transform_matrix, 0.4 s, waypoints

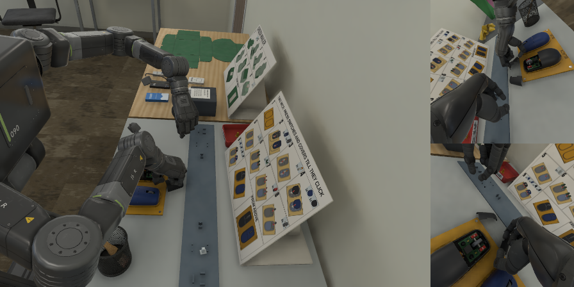R 438 18 817, -13 5 -99, 89 44 -9, 13, tips 17 27 107, 17 67 107, 6 43 74, -10 41 65, -21 39 59. L 466 186 878, 0 0 -100, -38 93 0, 3, tips 15 -33 123, 16 -58 124, 6 -44 74, -10 -40 66, -21 -39 59. Base. Camera 525 -576 1493, 6 76 -65, 100 -2 7
right matrix: -0.429 0.894 -0.128 0.438 0.898 0.437 0.050 0.018 0.101 -0.093 -0.990 0.817; gripper: 0.013; thumb: 0.017 0.027 0.107; index: 0.017 0.067 0.107; middle: 0.006 0.043 0.074; ring: -0.010 0.041 0.065; little: -0.021 0.039 0.059
left matrix: -0.926 -0.378 0.000 0.466 -0.378 0.926 -0.002 0.186 0.001 -0.002 -1.000 0.878; gripper: 0.003; thumb: 0.015 -0.033 0.123; index: 0.016 -0.058 0.124; middle: 0.006 -0.044 0.074; ring: -0.010 -0.040 0.066; little: -0.021 -0.039 0.059
base: 0.000 0.000 0.000

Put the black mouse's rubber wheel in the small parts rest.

right matrix: -0.539 0.835 -0.115 0.443 0.837 0.546 0.038 -0.004 0.094 -0.076 -0.993 0.843; ring: -0.010 0.041 0.066
left matrix: -0.995 -0.096 0.001 0.411 -0.095 0.994 -0.043 0.085 0.003 -0.043 -0.999 0.865; gripper: 0.006; thumb: 0.015 -0.032 0.125; index: 0.016 -0.062 0.125; middle: 0.006 -0.043 0.074; ring: -0.010 -0.041 0.065; little: -0.021 -0.040 0.059
